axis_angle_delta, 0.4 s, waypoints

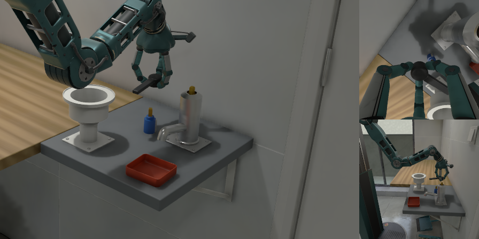R 570 136 1012, 8 3 -100, -89 -44 -8, 29, tips 0 -23 152, 21 12 152, -19 11 152. Base. Camera -416 -964 1606, 64 64 -43, 73 -68 8

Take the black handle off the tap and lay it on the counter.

position: 0.1 5.2 -7.8; rotation: 0.16 -0.68 0.71 4.8; gripper: 1.5; thumb: 0.0 3.2 -2.0; index: -3.9 -2.3 -3.1; middle: 3.7 -2.2 -3.0
